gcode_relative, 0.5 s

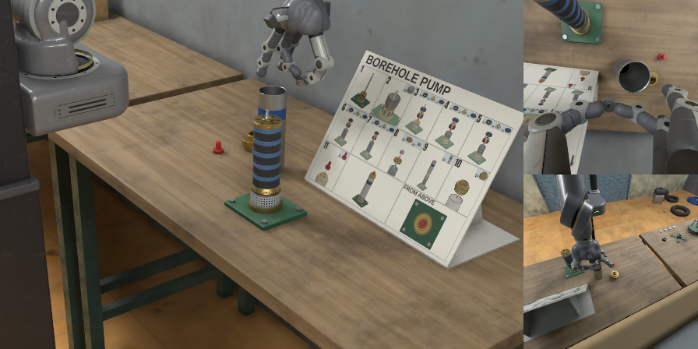R 560 -76 214, 0 0 -100, -2 100 0, 15, tips 0 -23 158, 30 95 176, 0 16 161, -30 99 175. Base. Camera -523 -1358 806, 55 71 -44, 80 -60 2

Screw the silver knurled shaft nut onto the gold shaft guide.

G91 G1 X-97.5 Y-66.2 Z24.6 A-0.5 B-0.4 C3.8 S0.3
